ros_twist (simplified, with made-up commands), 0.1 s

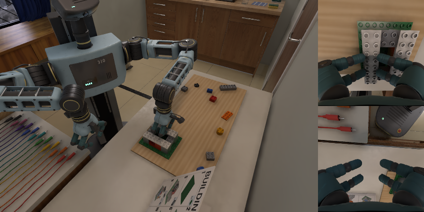R 383 -134 877, 0 0 -100, -50 86 0, 32, tips 19 -24 109, 19 24 109, -19 24 109, -19 -24 109. L 455 157 812, 1 -1 -100, 43 -90 1, 20, tips 19 18 108, 19 -18 107, -19 -18 107, -19 18 107. Base. Camera 870 -124 1451, -61 38 -69, 54 84 -2

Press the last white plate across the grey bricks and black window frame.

right_twist: {linear: {x: 0.000, y: 0.000, z: 0.000}, angular: {x: 0.00, y: 0.00, z: 0.00}}
right_gripper: {position: 0.032}
right_thumb: {thumb_x: 0.000, thumb_y: 0.000, thumb_z: 0.000}
right_index: {index_x: 0.000, index_y: 0.000, index_z: 0.000}
right_middle: {middle_x: 0.000, middle_y: 0.000, middle_z: 0.000}
right_ring: {ring_x: 0.000, ring_y: 0.000, ring_z: 0.000}
left_twist: {linear: {x: 0.001, y: 0.000, z: 0.027}, angular: {x: 0.00, y: 0.00, z: 0.00}}
left_gripper: {position: 0.005}
left_thumb: {thumb_x: 0.000, thumb_y: 0.000, thumb_z: 0.000}
left_index: {index_x: 0.000, index_y: 0.000, index_z: 0.000}
left_middle: {middle_x: 0.000, middle_y: 0.000, middle_z: 0.000}
left_ring: {ring_x: 0.000, ring_y: 0.000, ring_z: 0.000}
cmd_vel: {linear: {x: 0.000, y: 0.000}, angular: {z: 0.00}}
